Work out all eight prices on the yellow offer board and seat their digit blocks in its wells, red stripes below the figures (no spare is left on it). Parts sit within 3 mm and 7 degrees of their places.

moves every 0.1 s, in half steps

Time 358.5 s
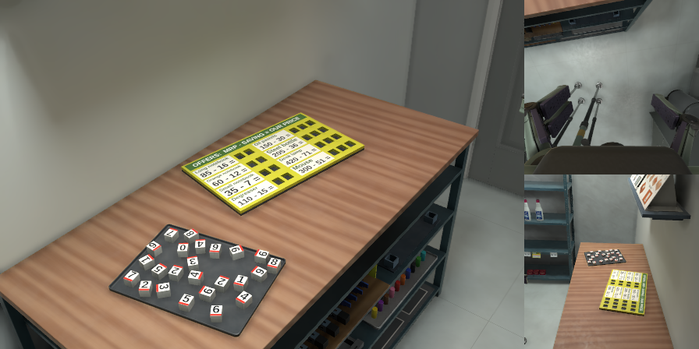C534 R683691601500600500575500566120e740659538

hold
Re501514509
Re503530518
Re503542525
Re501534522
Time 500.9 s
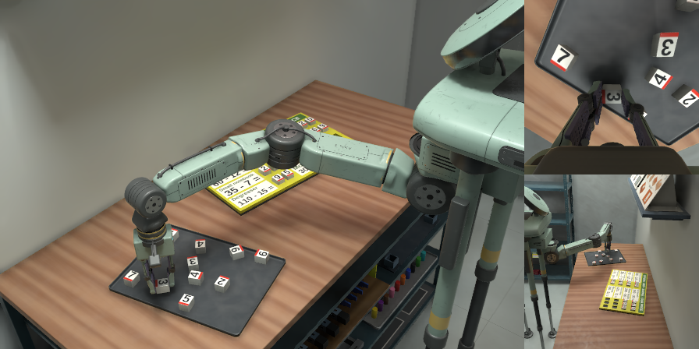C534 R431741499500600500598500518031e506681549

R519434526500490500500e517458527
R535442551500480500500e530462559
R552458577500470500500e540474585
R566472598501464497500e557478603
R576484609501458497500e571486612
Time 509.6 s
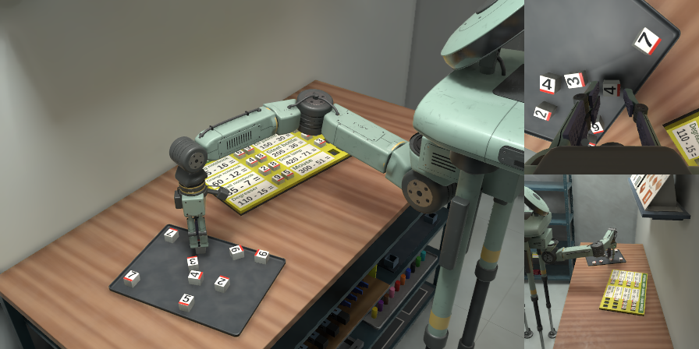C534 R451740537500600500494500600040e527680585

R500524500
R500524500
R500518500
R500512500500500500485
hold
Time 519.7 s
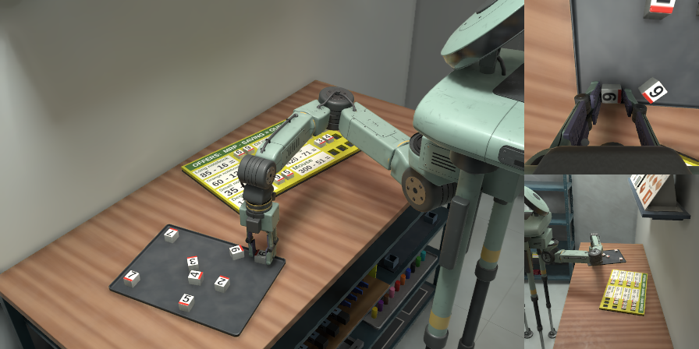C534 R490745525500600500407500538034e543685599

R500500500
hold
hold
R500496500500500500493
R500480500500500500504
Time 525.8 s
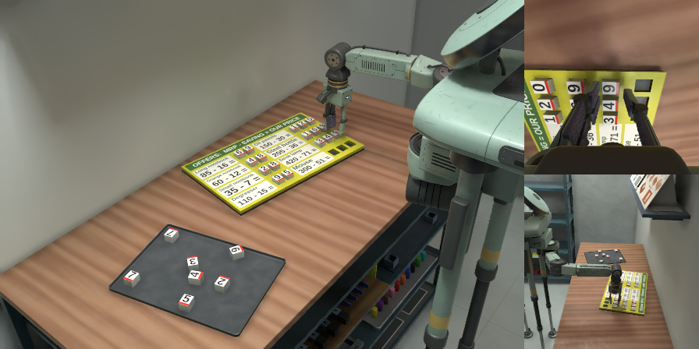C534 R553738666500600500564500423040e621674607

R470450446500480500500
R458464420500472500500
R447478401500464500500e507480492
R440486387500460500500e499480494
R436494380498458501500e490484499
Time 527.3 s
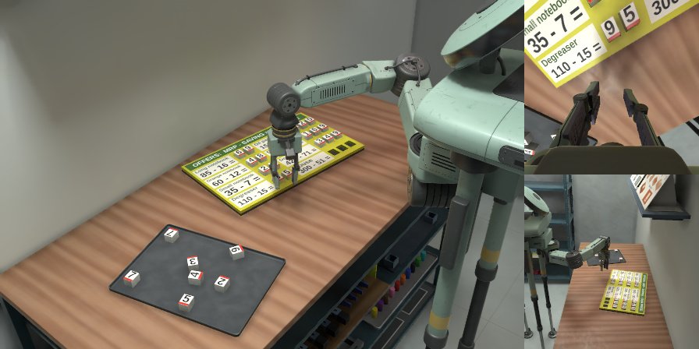C534 R506729578500600501598500520040e593669610

R436500380498458501500e389494490
R437500382498458501500e387492482
R438500384498458501500e384496473
R436500380498458501500e379500464
R436500380498458501500e382502456
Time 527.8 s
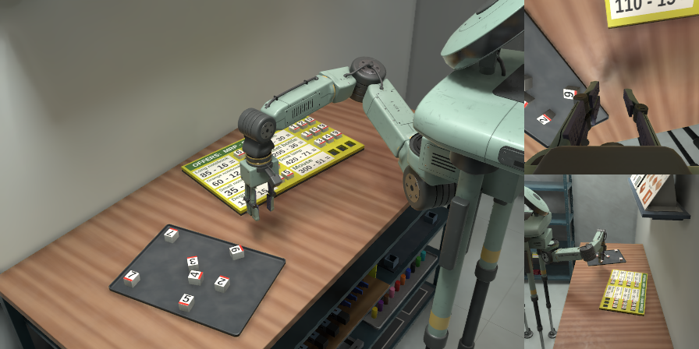C534 R490729546501600500583500556040e563667604

R436500380498458501500e379502443
R436502380500458500500e384506436
R437506382499458503500e391510428
R437510382499460503500e400514423
R443522392499462503500e409522422
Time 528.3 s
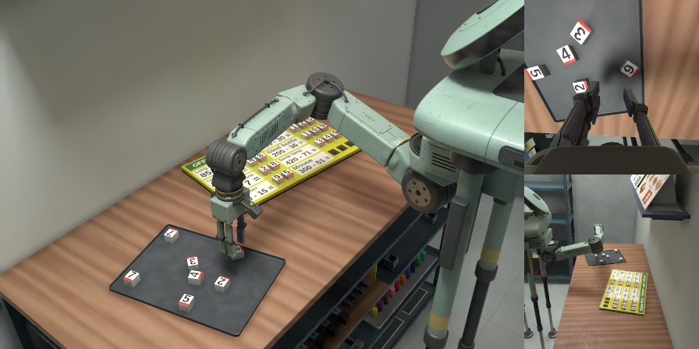C534 R475730518501600500559499580040e533669587

R451532408498468501500e428524432
R464544435498476501500
R477544462499486503500
R490530485
hold
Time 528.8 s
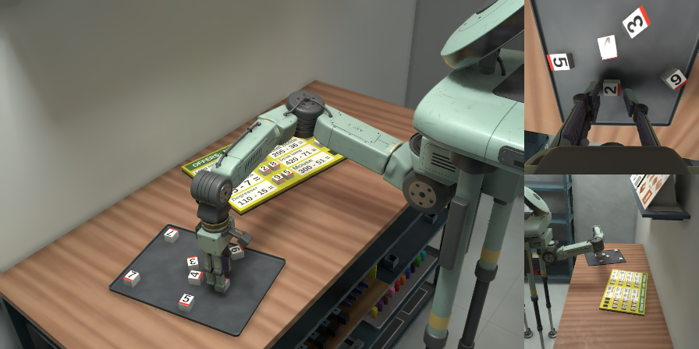C534 R466739502500600500543500590040e520675575

R498500501500500500500
hold
R500500500
hold
hold
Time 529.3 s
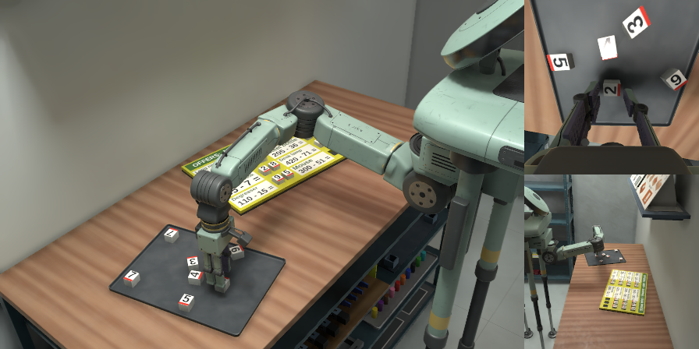C534 R466739502500600500543500590040e520675575

R501510502
R501520502
R500526500
R500524500
R500518500
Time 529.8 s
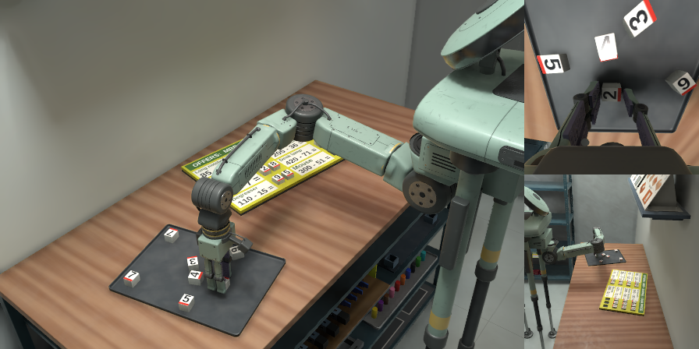C534 R467744502500600500543500590040e520678575

R500510500500500500485
hold
hold
hold
hold
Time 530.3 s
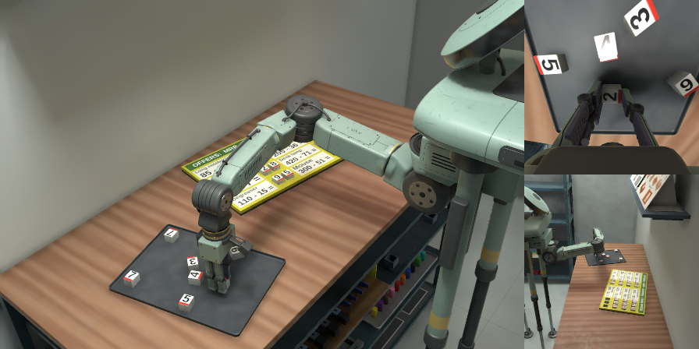C534 R466745502500600500543500590031e519679575

hold
R500496500500500500493
R500480500500500500504
R501462502e507474501
R507442512500506500500
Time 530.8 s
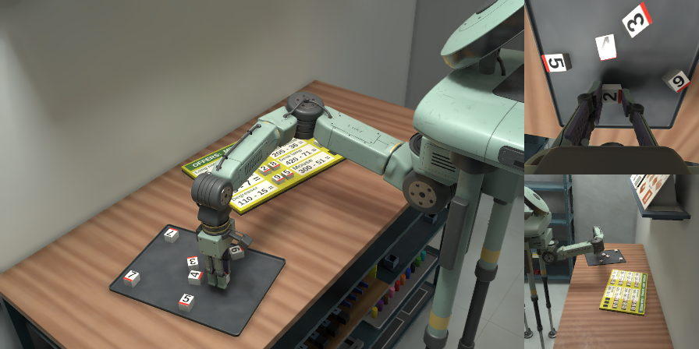C534 R467740503500600500543500590031e520676575

R516434528500512500500
R531442556500522500500
R547458581500532500500e567470563
R559472602500542500500e588472577
R568482615499548498500e605480581
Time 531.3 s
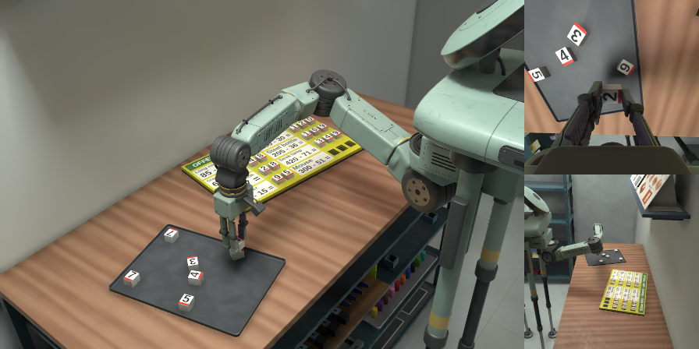C534 R476728519499600500563501578031e535668588

R572494622499550498500e616486577
R571500621501550497500e619490567
R571502623501552497500e627494560
R572500625501552497500e630496549
R572500622501550497500e628498537
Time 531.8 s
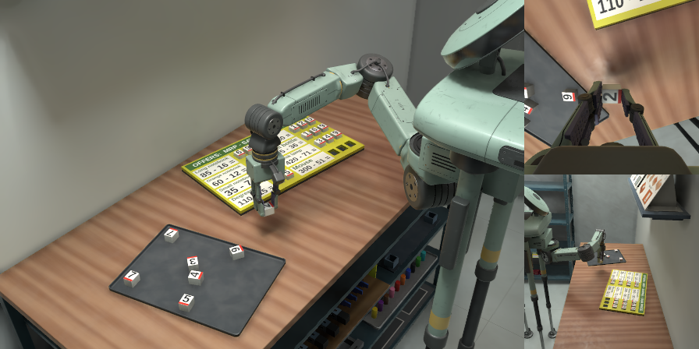C534 R497727554500600500593501537031e567666605

R571500621502550499500e628500525
R569500620500548500500e625502515
R572500625500550500500e625506506
R572502622501550497500e615504498
R570502619501550497500e602504489
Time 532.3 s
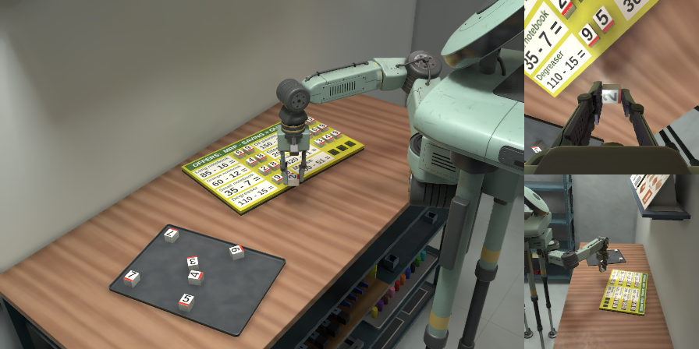C534 R514727583499600499600501498031e601667609

R570500621502550499500e594502484
R569500620502548499500e584504483
R569500620502548499500e572504481
R569502620502550499500e563506481
R571506621502550499500e552506483
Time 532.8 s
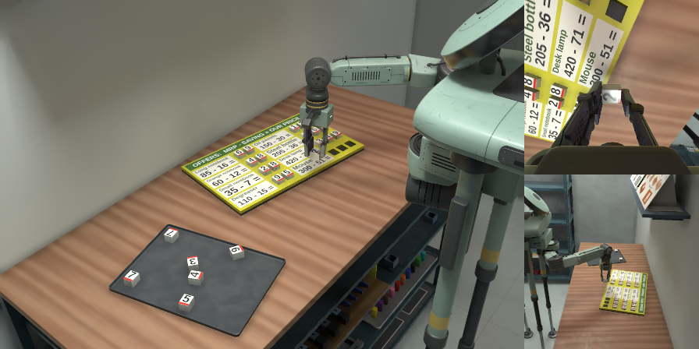C534 R534727618500600500586500450031e622669605

R571512621500550500500e544508485
R564522611500544500500e529512491
R551532593502538499500e519516497
R538542568502528499500
R523544542502516499500
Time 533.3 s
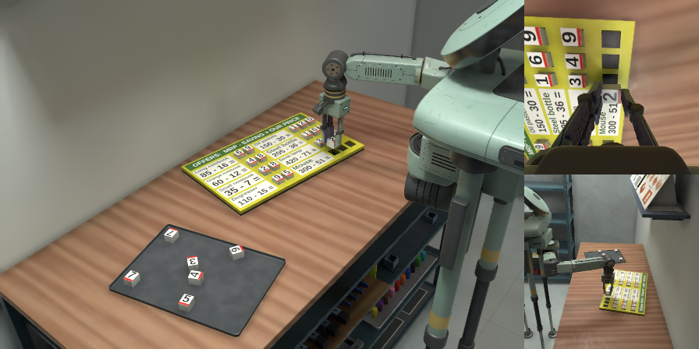C534 R548735642500600499564499424031e630673603

R508528518502506499500
hold
hold
hold
hold
R499504498
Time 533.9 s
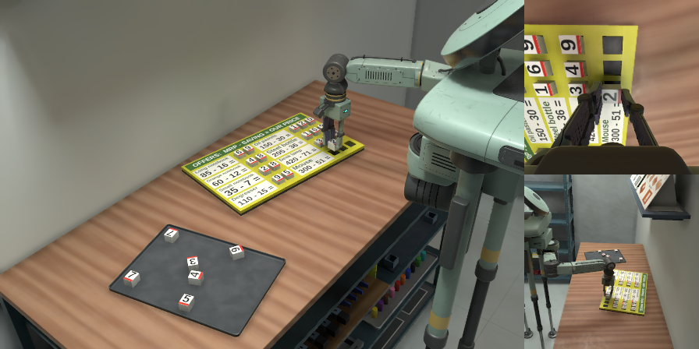C534 R549737643500600500563500422031e630675603

R499510498501500502500
R500512500
R502512499
R501512497
R499512498
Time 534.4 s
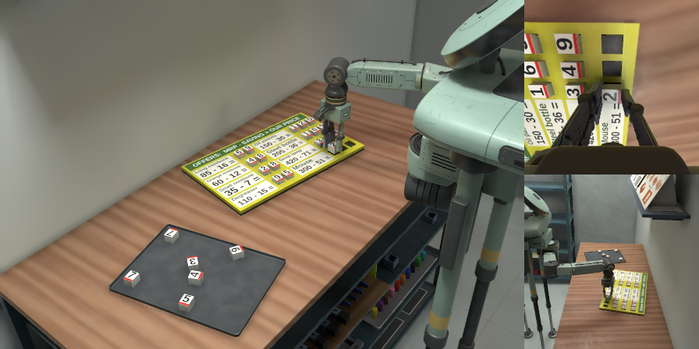C534 R549740643499600500563500423031e631676603

R500512500
R501512502
R500512500
R498512501
hold
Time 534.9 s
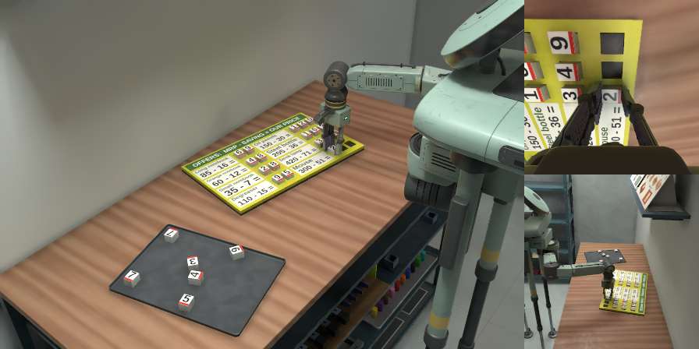C534 R549743643499600500563500422031e631678604

R500502500
hold
hold
R500502500500500500510
R500502500500500500509
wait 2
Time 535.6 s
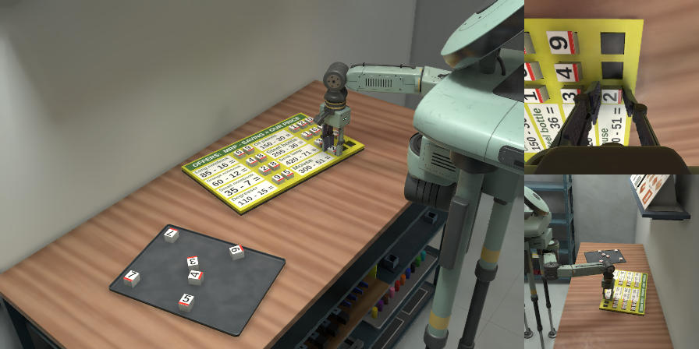C534 R549744643500600500563500422038e631678604

hold
hold
R500490500
R500474500e500482496
R497458495e497472495
R489446483500498500500e493468495
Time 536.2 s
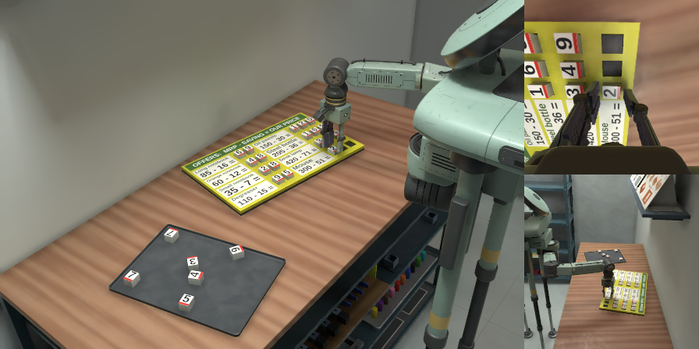C534 R549739642499600500563501422040e630675603

R473448464500496500497
R455458440500492500497
R439472419500488500500e472478507
R428482403500486500500e460480511
R423490394497486499500e449482515
